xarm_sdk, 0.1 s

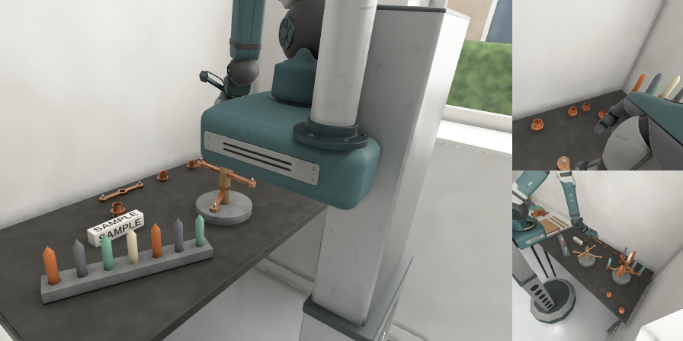R 475 -223 1033, 35 20 -92, 49 -87 0, 29, tips 15 16 124, 15 77 125, 6 43 74. Base. Camera -209 555 1342, 51 -76 -40, -82 -58 7
arm.set_servo_cartesian([474.5, -223.2, 1033.4, 180.0, -23.6, 29.6])
arm.set_gripper_position(261)
arm.move_thumb(15.2, 15.8, 124.2)
arm.move_index(15.1, 77.2, 125.3)
arm.move_middle(6.2, 43.3, 73.9)
base.move(0.0, 0.0, 0.0)

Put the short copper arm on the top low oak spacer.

arm.set_servo_cartesian([472.6, -223.9, 1034.3, 179.9, -23.8, 29.7])
arm.set_gripper_position(262)
arm.move_middle(6.2, 43.3, 74.1)
base.move(8.8, 0.1, 1.7)
